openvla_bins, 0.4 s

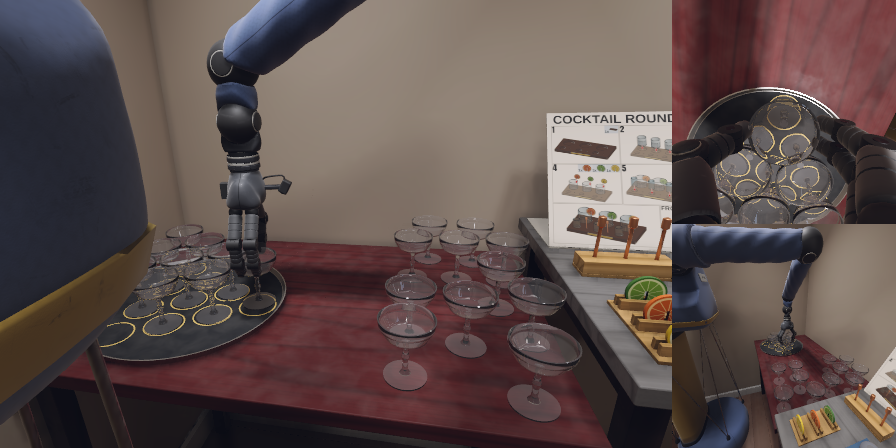R -165 64 801, 4 94 34, -5 34 -94, 80, tips 0 -53 176, 15 49 178, -15 50 178. Camera 446, -3 -94 -34

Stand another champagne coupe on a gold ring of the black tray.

129 136 131 128 128 128 108 128 128 128 128 128 128 128 128 128
